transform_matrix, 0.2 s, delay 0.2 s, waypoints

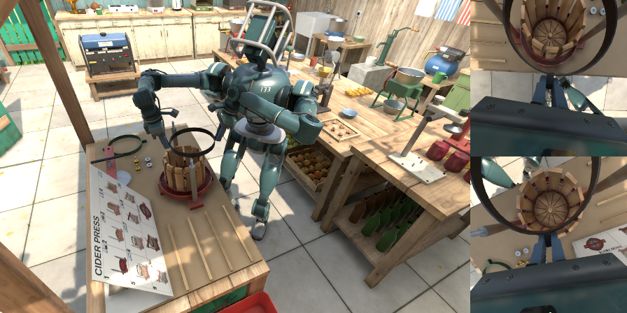R 488 -217 244, -14 17 -97, 75 66 1, 12. L 344 -53 246, 24 -26 -94, -75 -66 -1, 12. Base. Camera 1095 348 846, -71 -30 -64, -42 90 5
right matrix: -0.648 0.748 -0.143 0.488 0.728 0.664 0.173 -0.217 0.224 0.008 -0.974 0.244; gripper: 0.012
left matrix: 0.614 -0.753 0.237 0.344 -0.708 -0.658 -0.258 -0.053 0.350 -0.010 -0.937 0.246; gripper: 0.012
base: 0.000 0.000 0.000

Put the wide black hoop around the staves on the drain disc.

right matrix: -0.753 0.639 -0.160 0.540 0.622 0.769 0.147 -0.230 0.217 0.011 -0.976 0.208; gripper: 0.000
left matrix: 0.719 -0.638 0.274 0.371 -0.600 -0.770 -0.218 -0.091 0.350 -0.008 -0.937 0.210; gripper: 0.000
